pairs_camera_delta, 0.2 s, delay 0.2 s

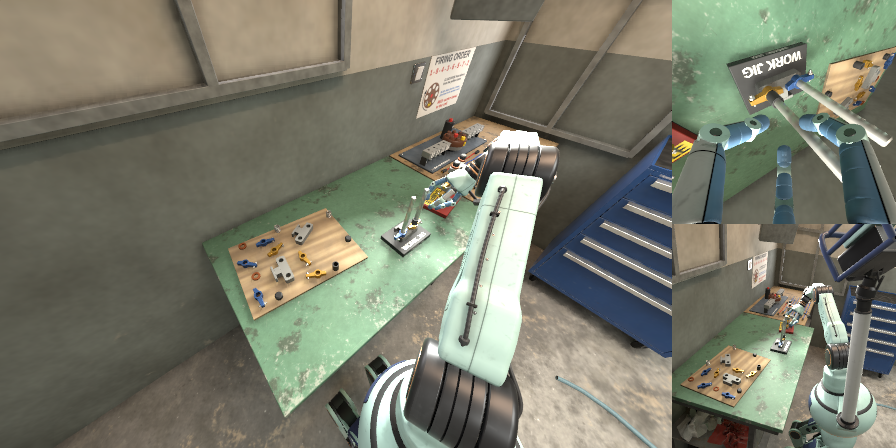R 353 -76 817, -58 57 59, -82 -44 -38, 40, tips 0 -28 147, 24 14 147, -24 14 147. Base. Head -37 47. Camera 709, 0 -69 -73

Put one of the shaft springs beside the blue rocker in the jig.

position x=-26 y=-80 z=-76 rotation rx=-0.4 ry=+5.3 rz=+1.9 grip=+1 thumb thumb_x=+0 thumb_y=+0 thumb_z=+0 index index_x=+1 index_y=+0 index_z=+0 middle middle_x=-1 middle_y=+0 middle_z=+0 | base forward=+0 left=+0 turn_left=+0.0
